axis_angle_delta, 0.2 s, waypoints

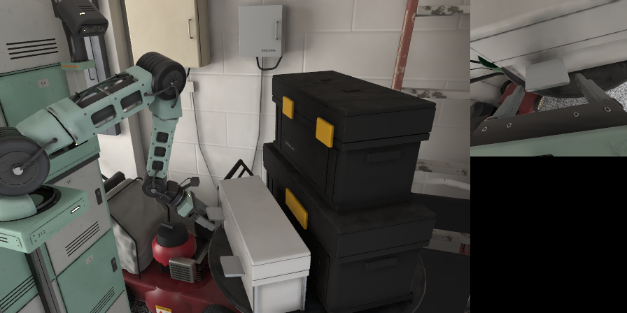R 448 309 887, 60 37 -71, 53 -85 0, 102. Camera 858 -554 1523, -31 86 -40, 95 32 -3

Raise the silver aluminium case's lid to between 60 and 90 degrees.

position: -0.3 -0.4 2.9; rotation: 0.42 0.42 -0.81 1.6
